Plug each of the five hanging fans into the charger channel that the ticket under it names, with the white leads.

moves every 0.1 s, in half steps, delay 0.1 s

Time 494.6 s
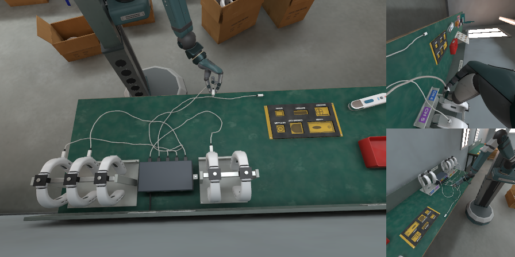C570 R517696368500571430599490490002t513535624i516558625m507545565e461580433

hold
hold
R500500500 B496500500
B489500499
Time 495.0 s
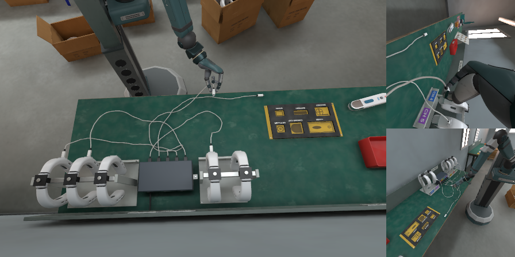C570 R517696368500571430599490490002t513535624i516558625m507545565e460580433

B481500498
B473500497
B465500496
B458500495
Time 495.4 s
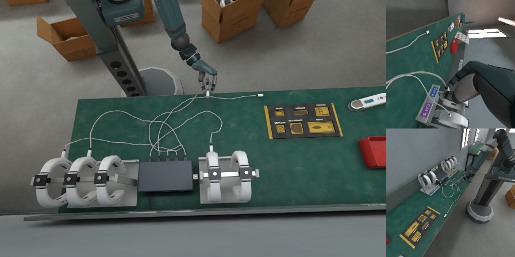C570 R506696365500571430599490490002t513535624i516558625m507545565e450580430

B451501495
B446501496
B441501497
B437500498
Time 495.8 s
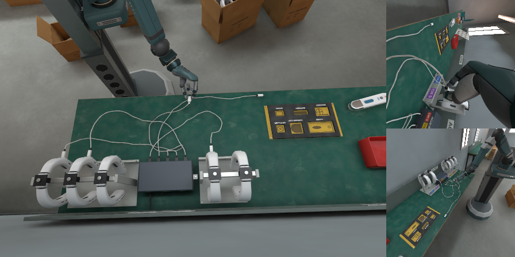C570 R483696358499571430599490489002t513535624i516558625m507545565e428580423

B432500498
B430500497
B428501496
B427501497
